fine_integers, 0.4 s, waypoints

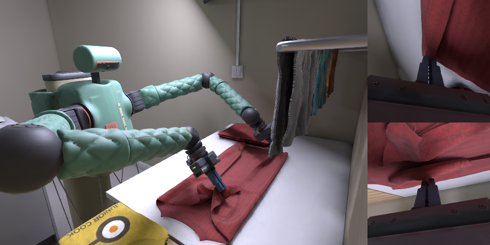R 724 -162 858, 65 -19 -73, 29 96 0, 3. L 913 293 843, 67 0 -74, -69 38 -62, 4. Base. Camera 861 -779 1285, -38 88 -29, 92 39 -4
72361,-16185,85804,3467,23719,-1342,342,91272,29345,84265,-13821,20541,-5286,392,0,0,0

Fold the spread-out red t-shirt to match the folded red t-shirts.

72087,-16199,85674,3466,23871,-1352,7,91155,29437,84205,-13853,20555,-5106,63,12,-1,-1
